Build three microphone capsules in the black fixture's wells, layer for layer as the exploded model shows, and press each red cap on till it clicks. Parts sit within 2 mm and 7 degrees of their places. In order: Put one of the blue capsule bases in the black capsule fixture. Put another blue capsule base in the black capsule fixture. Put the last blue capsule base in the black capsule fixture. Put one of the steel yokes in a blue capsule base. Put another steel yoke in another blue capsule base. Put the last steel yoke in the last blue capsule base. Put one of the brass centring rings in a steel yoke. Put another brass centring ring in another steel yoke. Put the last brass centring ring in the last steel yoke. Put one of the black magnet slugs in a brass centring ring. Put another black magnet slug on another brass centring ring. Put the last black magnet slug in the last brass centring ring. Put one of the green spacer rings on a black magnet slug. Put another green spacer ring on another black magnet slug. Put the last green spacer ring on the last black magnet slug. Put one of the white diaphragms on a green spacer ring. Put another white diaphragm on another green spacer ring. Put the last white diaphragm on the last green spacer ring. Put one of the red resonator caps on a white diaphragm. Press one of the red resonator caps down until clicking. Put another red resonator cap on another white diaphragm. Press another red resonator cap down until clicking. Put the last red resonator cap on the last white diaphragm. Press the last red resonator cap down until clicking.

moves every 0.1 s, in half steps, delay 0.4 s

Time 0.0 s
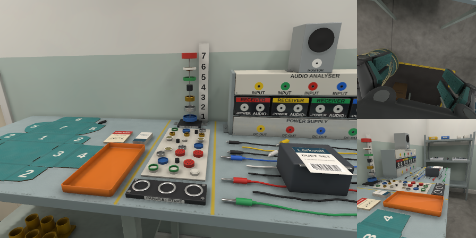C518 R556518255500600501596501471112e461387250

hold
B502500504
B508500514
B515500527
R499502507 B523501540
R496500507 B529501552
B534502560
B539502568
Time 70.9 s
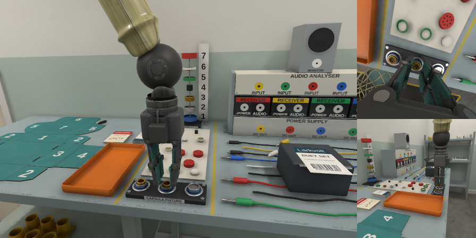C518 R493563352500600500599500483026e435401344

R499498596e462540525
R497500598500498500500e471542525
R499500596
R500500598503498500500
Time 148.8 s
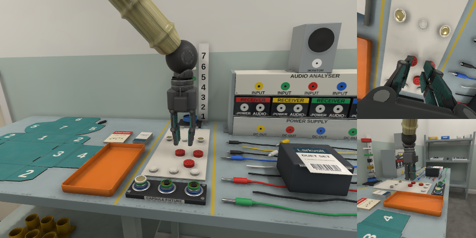C518 R505561398500600499599500483029e427421358

R519510529
R509506517
R503504506
hold
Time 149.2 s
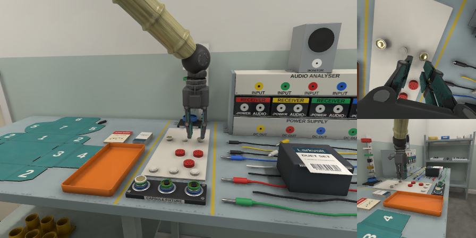C518 R515564414500600499599500483029e434432364

R500498500
hold
hold
hold
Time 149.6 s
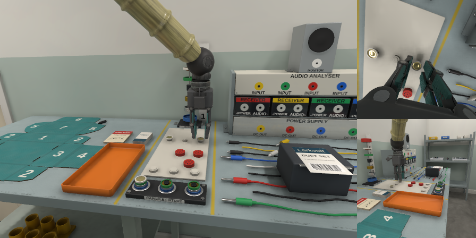C518 R518566418500600500599500483029e437436366

R499504499
R500512500
R500514500
R500510500
R499506499
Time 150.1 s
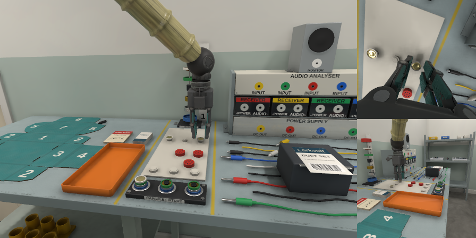C518 R518566418500600500599500483029e437436366

hold
hold
R499498499500500500494
hold
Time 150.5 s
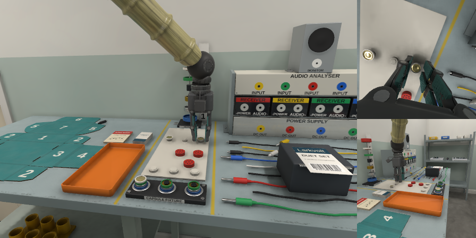C518 R519569418500600500599500483029e438437367

hold
hold
hold
R500500500
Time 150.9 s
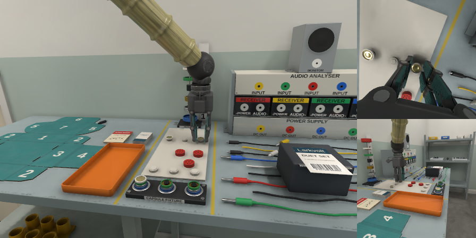C518 R518569418500600500599500483024e438438367

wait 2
R499480499
R497462497e494476489
R490462485e490468485
R485476466e484468485
R476486447e478464482
R469490434e477458478
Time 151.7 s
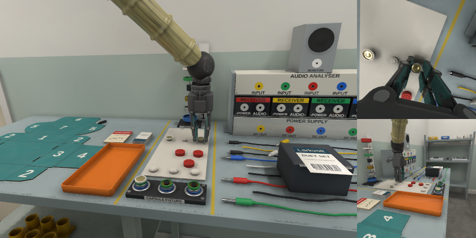C518 R519568418500600500599500483024e437437367

R462492421e475454474
R460494414e477454472
R457496412e478454471
R457498412e481456471
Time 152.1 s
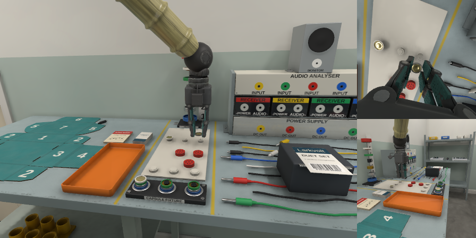C518 R515562412500600500599500483024e434429363

R459498413e485458469
R459500416e490460470
R460500420e494462472
R465500424e498466473
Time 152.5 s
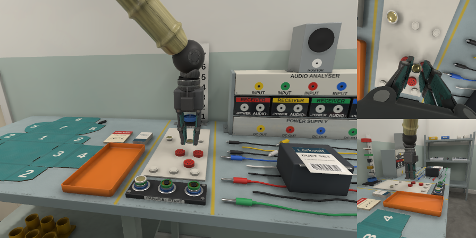C518 R507561394500600501599500483024e429419357

R471502438e501472479
R477502452e501480484
R485500469e501488490
R491500483e500494494
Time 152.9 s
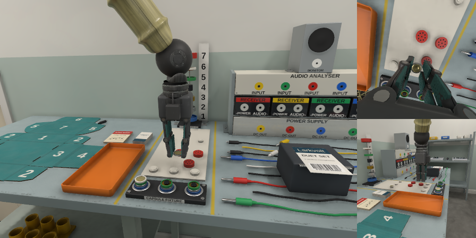C518 R498561376500600501599500483024e427409350

R497500492e499498499
Re499500501
hold
hold
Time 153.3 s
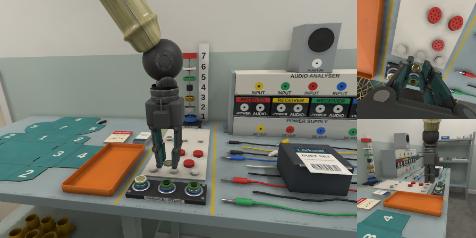C518 R493561365500600501599500483024e428404346

hold
R498500484
R498500470
R498502459e525482488
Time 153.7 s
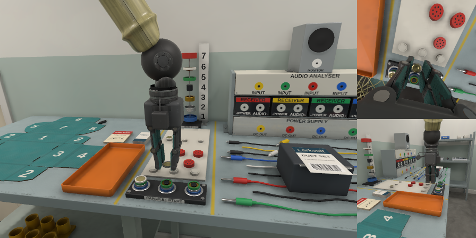C518 R493562364500600500599500483024e428404346

R499504455e532482487
R499506460e530486490
R498508470e525490494
R498508482e518496498
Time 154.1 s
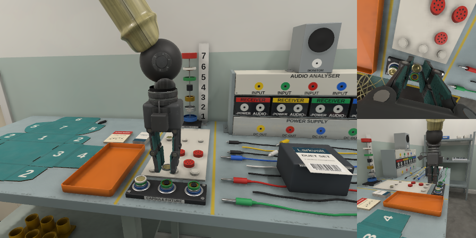C518 R492562360500600500599500483024e430403345

R500506492e513500501
R500506497e507502504
R500506500e506502503
R500506500e506504503
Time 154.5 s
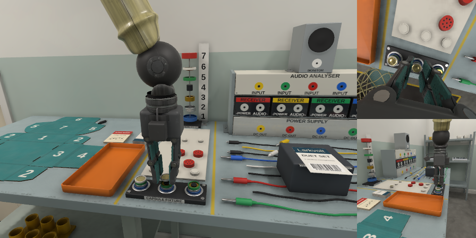C518 R492563352500600500599500483024e437399343

R500504500e504502501
Re503500503
hold
hold
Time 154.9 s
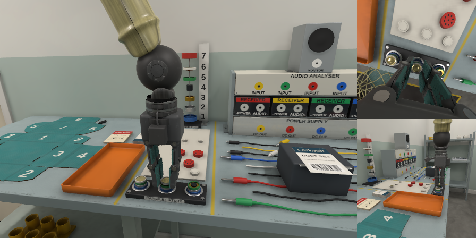C518 R492565352500600500599500483024e439400343

hold
R500500500500502500505
hold
hold
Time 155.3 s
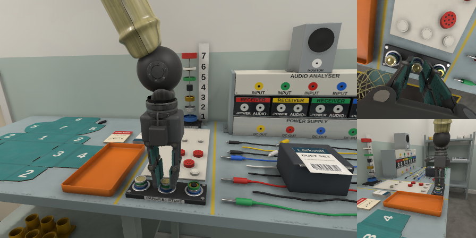C518 R492565352500600500599500483024e440400344

hold
hold
hold
R497486500e486492492
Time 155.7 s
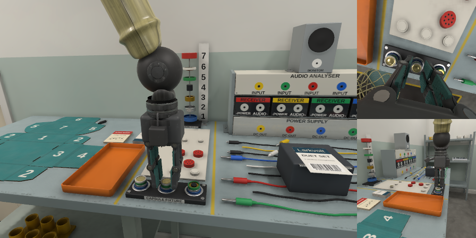C518 R492565352500600500598500482029e439400344

R497474503e473488488
R499476516e466498495
R498488534e465512508
R497498558e458526518
R499500576e452534523
R497500586e455540526
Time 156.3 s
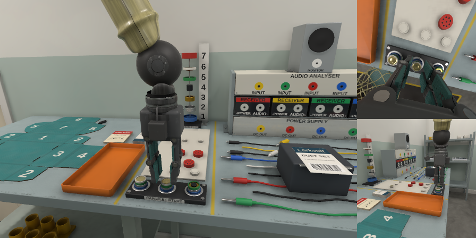C518 R492562352500600500598500482029e437399342

R496498591e459540525
R497500595e467540526
R497500598e472542526
R497500598e479542524
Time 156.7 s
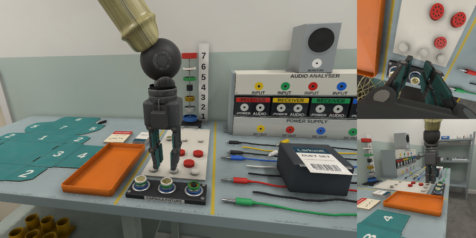C518 R492561366500600500598500482029e427404346

R497500595e485542524
R497502595e488542524
R497504595e493544524
R497510589e498546526
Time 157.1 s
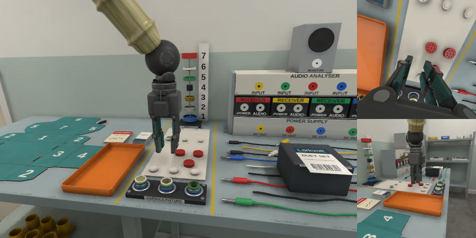C518 R491561387500600499598500482029e419413351

R497512581e503544525
R498514568e506538523
R500514552e507532518
R499512533e506520511
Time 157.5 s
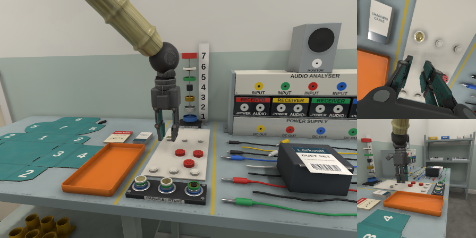C518 R491562408500600499598500482029e416423357

R499506518e506512506
R499502507e503504503
hold
hold
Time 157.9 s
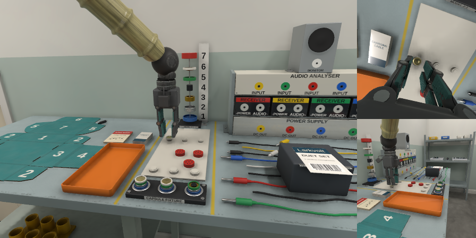C518 R491565421500600499598500482029e416432362

hold
hold
R500506500500498500500
R500514500
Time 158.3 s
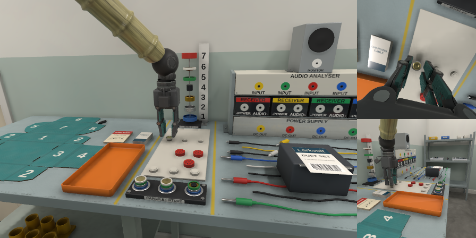C518 R490566423500600500598500482029e417434363

R501516499
R500512500
R499506499
hold
hold
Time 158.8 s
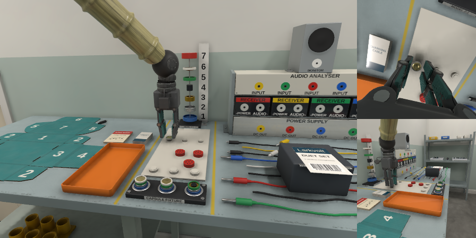C518 R491567423500600500599500483029e417435364

R500500500500500500494
hold
hold
hold
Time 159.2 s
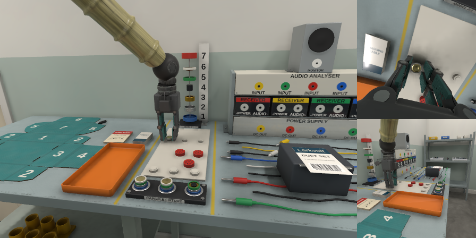C518 R491569423500600500599500483029e417436364

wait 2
R499480499
R500462497
R504462482e498470484
R511474463e504466484
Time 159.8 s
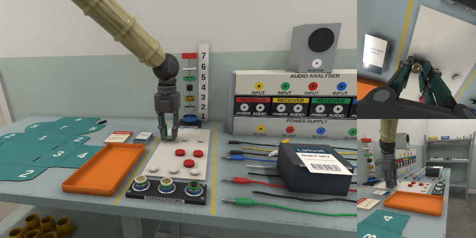C518 R491569423500600500599500483024e418436364

R517486442e508464483
R521490426e512460481
R522494410e517458480
R527494403e522456480
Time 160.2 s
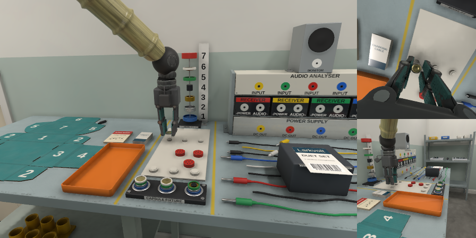C518 R491563421500600500599500483024e417432362

R528496402e528456480
R527498403e534458480
R527500401e539460480
R527498403e542462479
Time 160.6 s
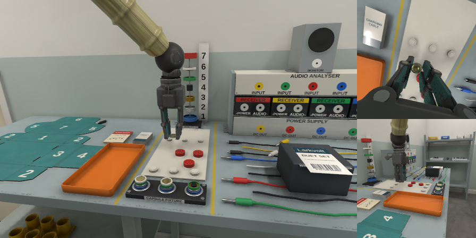C518 R495561406500600500599500483024e420423358

R525498408e545464479
R523500416e544468481
R519502429e539476485
R513500446e531482488
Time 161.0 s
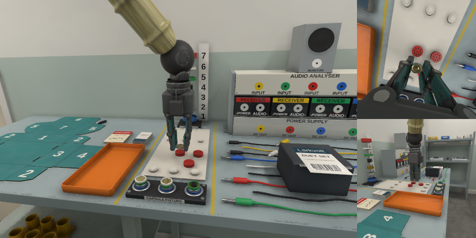C518 R501561385500600501599500483024e428414353

R509500464e521490493
R505500480e510494496
Re503500500
R500500497
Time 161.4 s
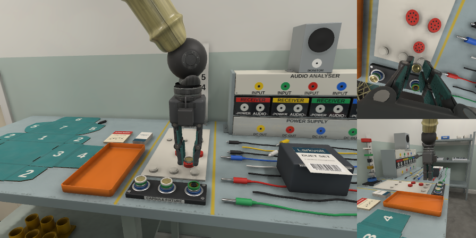C518 R506561367500600501599500483024e438406349

hold
hold
hold
R500500486
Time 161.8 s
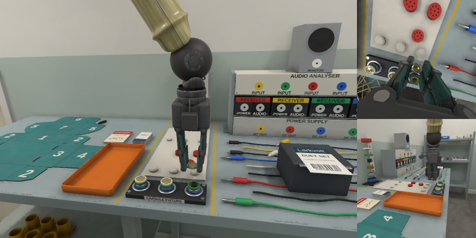C518 R508562361500600500599500483024e442404347

R498500470
R499502460
R499504455e532482484
R498506462e532484484
R498508470e525490491
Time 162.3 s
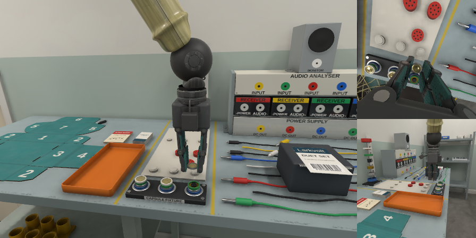C518 R508562360500600500599500483024e442404347

R500508483e517496497
R500506492e511500500
R500506497e507502501
R499506499e506502503
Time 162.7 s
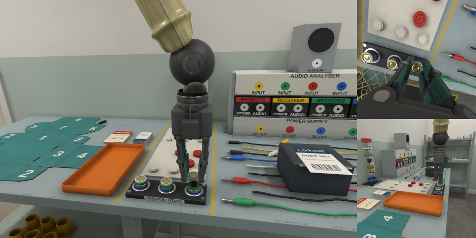C518 R508563351500600500599500483024e449401344

R500506500e504502504
R500504500e504502501
Re503500500
hold
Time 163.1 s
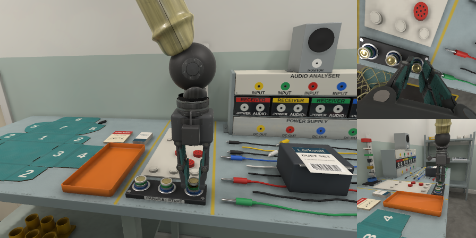C518 R508565349500600500599500483024e452400344

hold
hold
R499500499500500500505
hold
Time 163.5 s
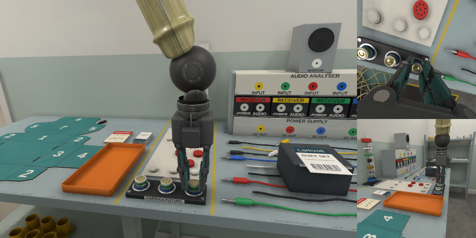C518 R508566349500600500599500483024e453401344

hold
hold
hold
hold
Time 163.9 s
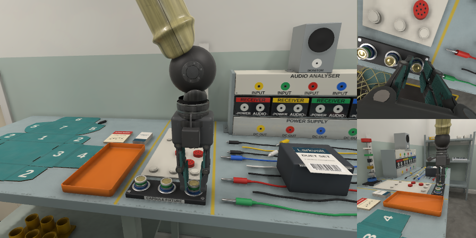C518 R508566349500600500599500483029e453401344

R500486500
R499474504500500500504
R497476517500492500500
R496488535499482499500e476504505
R498498559499480499500e473514513
R497502578500480500500e468524522
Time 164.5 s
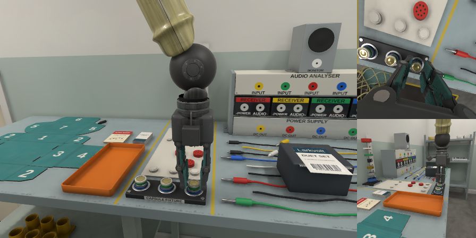C518 R508564349500600500599500483029e452400344

R494506584500478500500
R493510582500478500500
R497516569503480500500e496526521
R498516554503480500500e509518514
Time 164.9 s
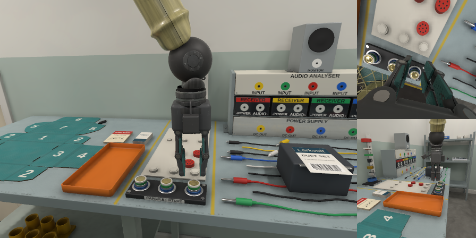C518 R507562359500600499600500495033e445401345

R499510535501484501500e509512508
R498506523500490500500e507506504
Re507502501
hold
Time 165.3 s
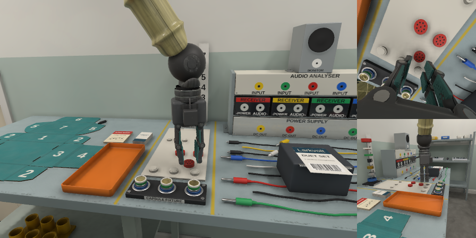C518 R507564375500600500599500511033e440409351

hold
hold
hold
R500508500
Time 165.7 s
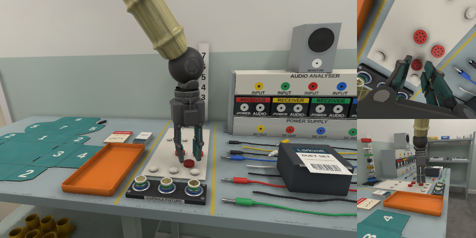C518 R506566379500600499598500517033e440411352

R501518499501498501500
R501520499
R500516500500500500500
R497508500
R497502500
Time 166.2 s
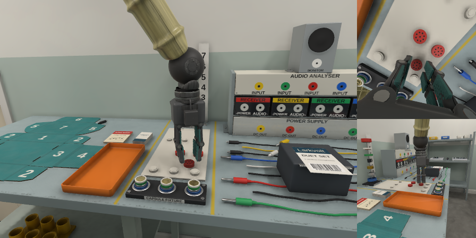C518 R506566379500600500598500517033e441411353

hold
R501500499500500500493
hold
hold
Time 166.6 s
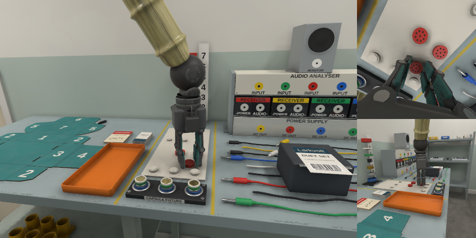C518 R506570379500600500598500518033e443413354

hold
hold
R499500499500500500497
hold
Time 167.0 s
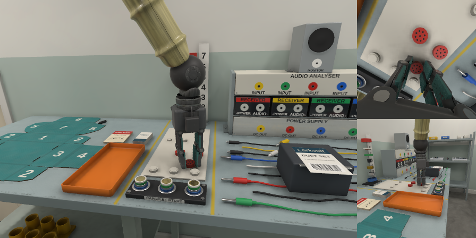C518 R507570379500600500598500518028e444413354

hold
R499480499
R496462499501502499500
R481460493501508499500
R463472484500516500500e457480484
R442482474500520500500e449480481
R426488467500522500500e439478477
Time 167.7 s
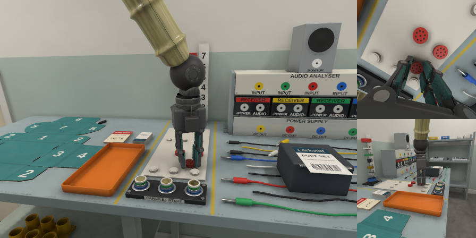C518 R507569379500600500598500518028e443412353

R419492463500522500500e435482476
R419494463500520500500e437486476
R433494469500520500500e443488478
R447494477499520501500e450492482
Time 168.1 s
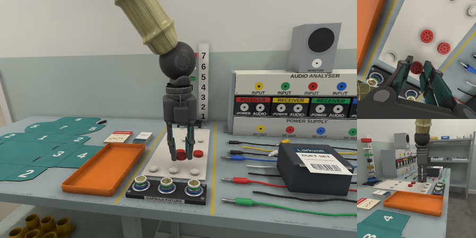C518 R499562376500600500600500508028e433407349

R464496485499516501500
R479498490500510500500
hold
hold
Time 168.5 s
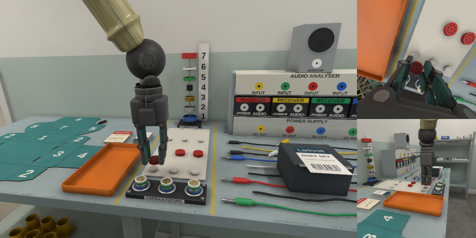C518 R482561369501600501600499492028e420403344

R500500500499500501500
hold
hold
hold
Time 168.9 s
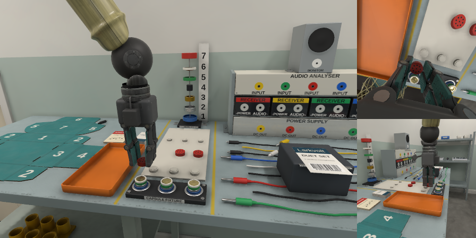C518 R477560366501600501599499483028e414403342

R500500486
R499500472
R499502460
R499504455e534478488
